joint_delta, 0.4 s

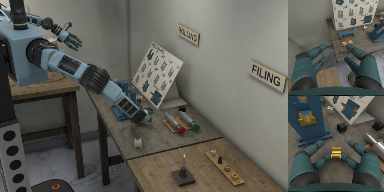R joints 76 75 -124 86 17 31 133, 489 -337 846, 56 63 -53, 78 -62 9, 57, tips 19 -37 131, 19 36 131, -19 19 130, -19 -19 130. L joints 36 110 -47 132 -80 23 -95, 462 309 1069, 66 -37 -65, -49 -87 0, 47, tips 19 32 131, 19 -31 131, -19 -31 131, -19 31 131. Torso joints 740. Base. Camera -363 -1548 1681, 52 73 -44, 81 -58 0

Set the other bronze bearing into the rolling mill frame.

R486563577586441412203501t500500500i500500500m500479491r500520491 L500500500500500500500499t500500500i500500500m500500500r500501500 B500500500
